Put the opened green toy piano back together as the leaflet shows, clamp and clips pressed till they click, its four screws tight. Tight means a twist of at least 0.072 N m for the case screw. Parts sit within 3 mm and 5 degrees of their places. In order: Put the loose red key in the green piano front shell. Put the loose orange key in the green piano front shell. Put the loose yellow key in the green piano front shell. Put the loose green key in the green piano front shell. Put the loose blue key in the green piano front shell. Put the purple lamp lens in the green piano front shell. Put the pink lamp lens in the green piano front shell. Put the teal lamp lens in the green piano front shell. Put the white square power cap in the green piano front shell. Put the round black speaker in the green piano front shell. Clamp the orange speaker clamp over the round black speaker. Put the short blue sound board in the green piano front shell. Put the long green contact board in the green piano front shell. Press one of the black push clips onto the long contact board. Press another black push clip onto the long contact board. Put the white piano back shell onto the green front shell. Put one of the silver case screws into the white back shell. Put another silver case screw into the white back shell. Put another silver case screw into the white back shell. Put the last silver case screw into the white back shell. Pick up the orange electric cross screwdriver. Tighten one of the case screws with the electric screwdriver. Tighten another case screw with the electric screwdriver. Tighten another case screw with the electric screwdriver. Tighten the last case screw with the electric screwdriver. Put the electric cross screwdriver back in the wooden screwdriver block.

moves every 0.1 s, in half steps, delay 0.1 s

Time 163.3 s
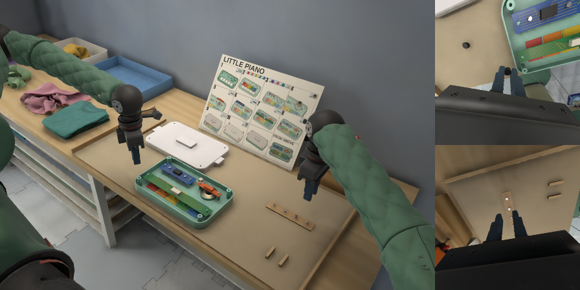C536 R567672419500600500437500423022e575617293 L443682466500600500535500406014e330605522

L534518478
L512522490
L500514497
hold
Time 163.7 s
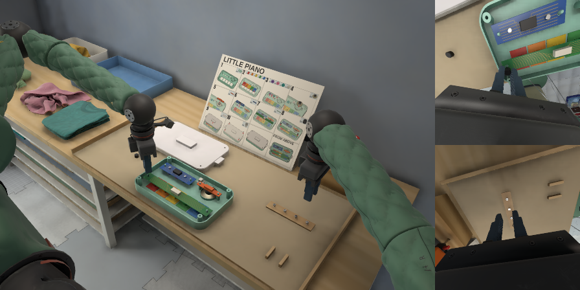C536 R567672419500600500437500423022e575617293 L450686462500600500535500406014e343604524

hold
hold
hold
L497498503
L495500504
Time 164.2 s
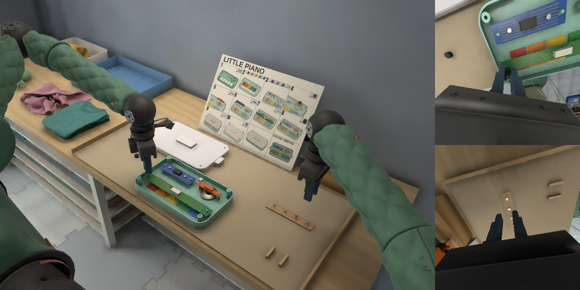C536 R567672419500600500437500423022e575617292 L450686462500600500535500406014e344605524

hold
hold
hold
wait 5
L496504498
